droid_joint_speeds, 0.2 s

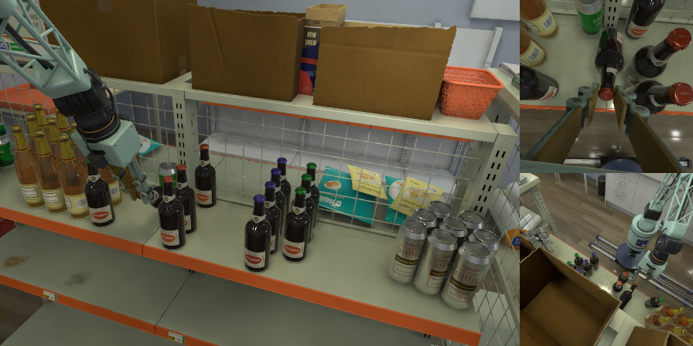R joints 11 18 115 -19 28 39, 737 -192 1126, 31 -22 -93, -57 -82 0, 29. Torso joints 91. Base. Camera -146 -315 1668, 85 -20 -49, -21 -98 4

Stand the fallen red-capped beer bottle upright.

[0.08, 0.01, -0.43, 0.30, 0.41, -0.39, 1.00, 0.000, 0.000, 0.000, 0.00]
